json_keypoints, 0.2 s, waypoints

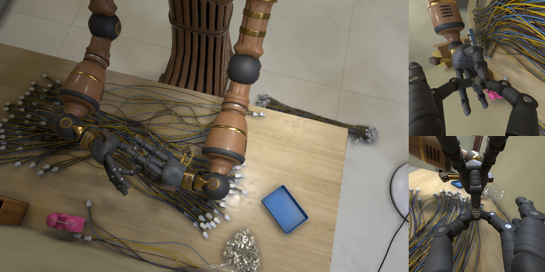R 643 17 139, 23 96 -17, 91 -15 38, 4, tips 0 -13 145, 23 78 145, 0 9 146, -23 78 145. L 641 22 148, -4 -98 -22, 34 19 -92, 22, tips 0 24 129, 23 -100 132, 0 -15 131, -23 -102 129. Camera 790 250 1056, -30 -7 -95, -26 97 1
{"right": {"points": [615.4, -98.3, 159.9, 632.3, 18.4, 134.4, 654.5, 14.6, 143.6], "thumb": [0.0, -12.7, 144.6], "index": [23.0, 77.7, 145.2], "middle": [0.0, 9.3, 146.1], "ring": [-23.0, 77.7, 145.2]}, "left": {"points": [645.0, 138.6, 174.3, 647.9, 25.6, 129.0, 633.6, 17.6, 167.2], "thumb": [0.0, 24.0, 129.1], "index": [23.0, -99.9, 131.6], "middle": [0.0, -15.3, 131.2], "ring": [-23.0, -102.4, 129.1]}}

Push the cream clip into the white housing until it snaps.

{"right": {"points": [613.8, -101.4, 159.0, 632.4, 15.2, 135.2, 650.7, 12.1, 142.9], "thumb": [0.0, -2.9, 140.8], "index": [23.0, 77.8, 145.1], "middle": [0.0, -5.6, 139.1], "ring": [-23.0, 77.8, 145.1]}, "left": {"points": [643.2, 135.7, 174.4, 643.3, 21.2, 136.4, 634.6, 16.3, 159.8], "thumb": [0.0, 18.0, 126.1], "index": [23.0, -100.9, 130.6], "middle": [0.0, -7.3, 126.1], "ring": [-23.0, -99.4, 132.1]}}
